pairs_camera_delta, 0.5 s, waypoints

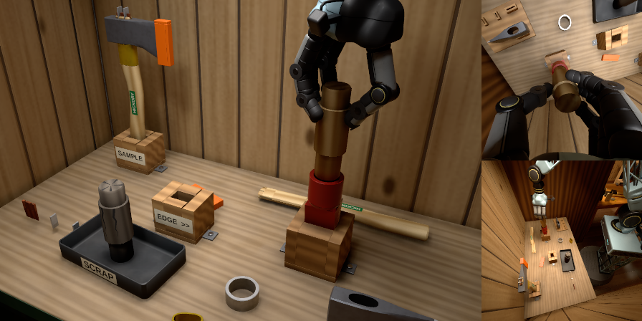R 140 -76 658, -8 83 55, -69 -45 57, 41, tips 0 -27 174, 30 15 175, 0 37 179, -30 18 176. Camera 548, 0 -87 -49

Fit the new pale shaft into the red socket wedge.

position x=-1 y=+22 z=+12 rotation rx=+0.6 ry=+0.3 rz=-0.5 grip=-14 thumb thumb_x=+0 thumb_y=+32 thumb_z=-14 index index_x=+0 index_y=-6 index_z=-2 middle middle_x=+0 middle_y=-39 middle_z=-14 ring ring_x=+0 ring_y=-13 ring_z=-5
